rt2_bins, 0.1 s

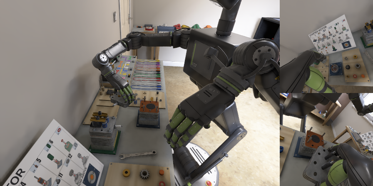R 463 -118 145, -6 7 -100, -64 76 9, 96, tips 15 -9 124, 21 106 124, 4 103 125, -12 104 122, -28 97 106. L 405 344 339, 0 0 -100, -100 0 0, 96, tips 15 12 123, 21 -106 124, 4 -106 125, -13 -107 122, -28 -104 102. Base. Camera 629 574 652, -29 -77 -56, -94 34 2

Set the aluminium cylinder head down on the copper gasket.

0 123 130 131 128 128 144 34 128 128 128 128 128 128 128 128 128 128 128 128 128 128 128 128 128 128 128 128 128 0 128 128 128 128 128 128 128 128 128 128 128 128 128 128 128 128 128 128
